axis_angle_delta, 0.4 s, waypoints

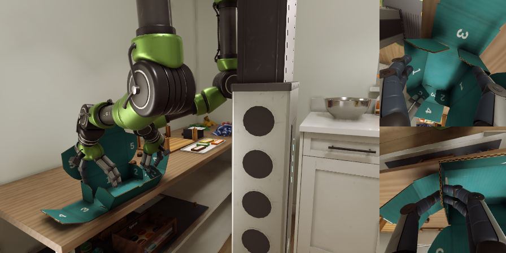R 348 -117 68, 25 -12 -96, 16 98 -8, 0, tips 0 -8 142, 12 8 145, -12 7 144. L 406 91 90, -8 -19 -98, 99 10 -10, 119, tips 0 69 145, 12 -67 147, -12 -67 147. Base. Camera -219 609 407, 46 -87 -18, -88 -47 -3

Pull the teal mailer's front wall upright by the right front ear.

right position: 2.5 -0.4 -2.2; rotation: 0.11 0.99 0.00 15.1; thumb: 0.0 1.1 -0.5; index: 0.0 -1.0 -0.4; middle: 0.0 -0.9 -0.3
left position: -0.2 0.0 -0.7; rotation: -0.05 1.00 -0.04 2.4; gripper: 11.7; thumb: 0.0 -0.3 0.2; index: 0.0 0.0 0.0; middle: 0.0 0.0 0.0
